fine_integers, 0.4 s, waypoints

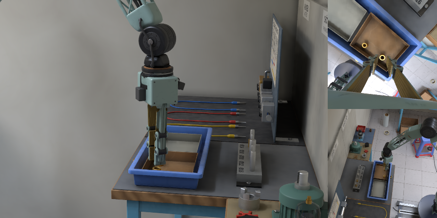R 775 -180 75, 0 0 -100, 48 -88 0, 34. Camera 973 -1686 609, -11 96 -25, 99 12 1
77517,-17977,7538,-30421,-7777,-75,3444

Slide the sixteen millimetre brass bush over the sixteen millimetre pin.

77568,-17993,3867,-30426,-7785,-25,3443
